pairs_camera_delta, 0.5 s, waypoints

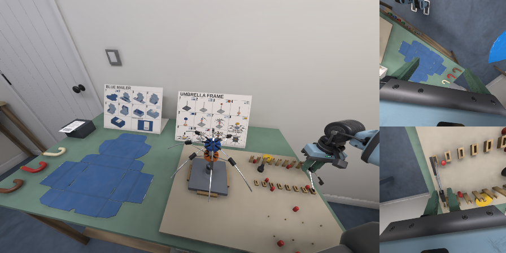R 514 183 547, -2 81 59, -99 -11 13, 22. L -513 7 102, 0 81 59, -98 13 -17, 110. Base. Head -12 36. Camera 1358, 0 -81 -59

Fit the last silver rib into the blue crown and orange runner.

R: position x=+0 y=+0 z=+0 grip=-22 | L: position x=+0 y=+0 z=+0 | base forward=+0 left=+0 turn_left=+0.0
